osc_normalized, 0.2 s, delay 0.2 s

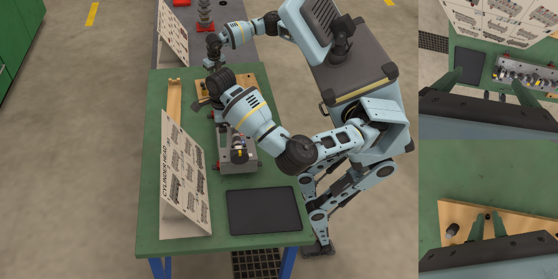R 526 -499 33, 0 -1 -100, -87 -49 0, 20. L 550 212 338, 0 0 -100, 0 -100 0, 110. Base. Camera 618 1098 1229, -2 -69 -72, -100 7 -4

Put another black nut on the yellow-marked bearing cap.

[0.000, 0.000, 0.000, 0.000, 0.000, 0.000, 1.00, 0.000, 0.000, 0.000, 0.000, 0.000, 0.000, -1.00, 0.000, 0.000, 0.000]
